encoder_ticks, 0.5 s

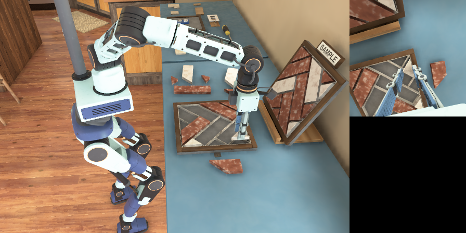R joints -100 -52 -126 79 -43 70 -5, 418 -433 930, 1 0 -100, -28 -96 0, 31. Torso joints 321. Base. Camera -28 -1061 1609, 24 74 -63, 94 -33 -3
906,1457,619,2947,1564,2847,1987,31,321,0,0,2048

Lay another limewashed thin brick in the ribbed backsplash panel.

901,1438,610,2955,1549,2824,1997,21,321,0,0,2048
